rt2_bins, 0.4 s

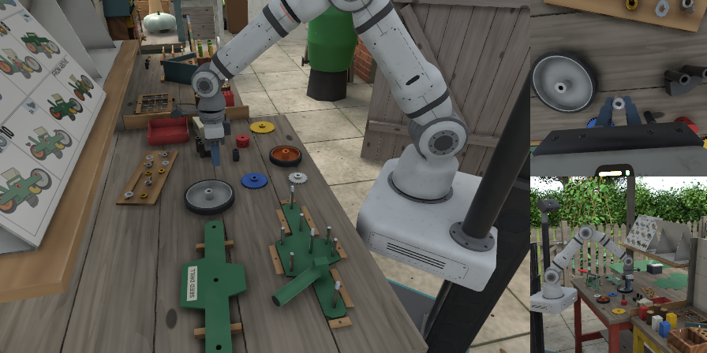R 570 222 54, 0 0 -100, 68 -74 0, 21. Base. Camera 41 865 568, 41 -71 -57, -87 -50 0

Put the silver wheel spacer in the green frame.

0 82 153 164 128 128 128 255 128 128 128
